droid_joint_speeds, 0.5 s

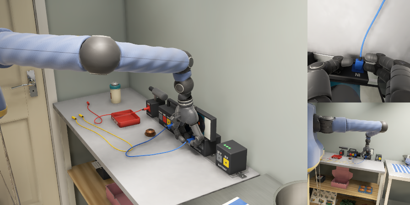R joints 105 72 -121 92 -67 2 22, 718 -677 46, 11 0 -99, 4 100 0, 28, tips 0 -26 158, 15 24 160, -15 24 160. Torso joints 767. Camera -309 -1786 835, 56 74 -37, 79 -62 -3

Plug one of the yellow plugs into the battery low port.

[0.11, 0.14, 0.09, 0.52, -0.11, -0.40, 0.15, 0.94, 0.000, 0.027, -0.010, 0.000, -0.021, -0.008, 0.000, -0.020, -0.007, 0.000]
